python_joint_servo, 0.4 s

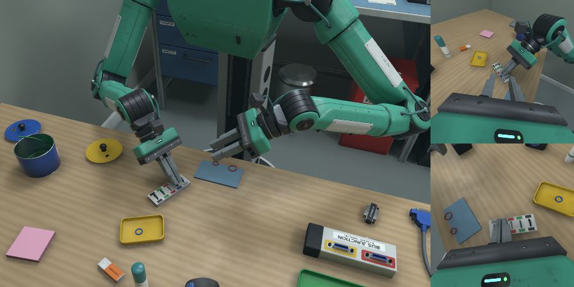R joints 29 13 -46 107 -137 75 -14, 526 83 33, 22 63 -74, 94 -33 0, 1. L joints 8 52 -16 132 -109 52 -17, 485 177 141, 46 -73 -51, -85 -53 -1, 31. Torso joints 668. Camera 1065 454 740, -67 -32 -67, -45 89 2
right.servo_j([0.514, 0.219, -0.808, 1.865, -2.386, 1.317, -0.245])
right.gripper.move(0.001)
left.servo_j([0.136, 0.905, -0.286, 2.307, -1.901, 0.906, -0.291])
left.gripper.move(0.031)
torso.move(0.668)

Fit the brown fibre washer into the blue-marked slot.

right.servo_j([0.514, 0.219, -0.814, 1.864, -2.395, 1.317, -0.244])
right.gripper.move(0.011)
